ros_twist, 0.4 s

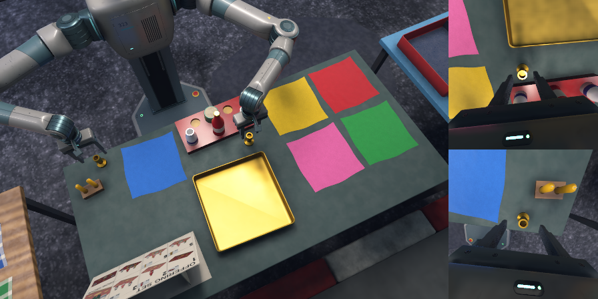R 444 -394 99, 0 0 -100, -1 -100 0, 90. L 633 250 100, 0 0 -100, 0 -100 0, 56. Base. Camera 1146 -39 1274, -38 13 -92, 41 91 -4

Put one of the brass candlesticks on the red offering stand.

right_twist: {linear: {x: 0.001, y: 0.005, z: 0.000}, angular: {x: 0.00, y: 0.00, z: 0.00}}
right_gripper: {position: 0.090}
left_twist: {linear: {x: 0.000, y: 0.003, z: -0.002}, angular: {x: 0.00, y: 0.00, z: 0.00}}
left_gripper: {position: 0.056}
cmd_vel: {linear: {x: 0.000, y: 0.000}, angular: {z: 0.000}}
